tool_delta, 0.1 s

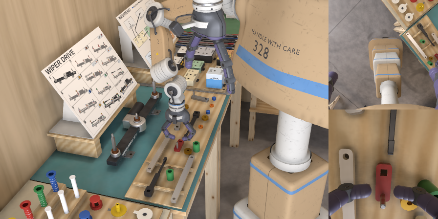R -5 888 1162, 0 100 0, 95 0 -32, 27, tips 0 -23 129, 0 21 129. L 69 389 738, 0 100 0, -54 0 84, 126, tips 0 75 146, 0 -74 147. Base. Camera 915, -4 54 84, 100 7 0

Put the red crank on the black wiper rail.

R508500517500500500501t500500501i500502501 L500500500500500500500 B500500500
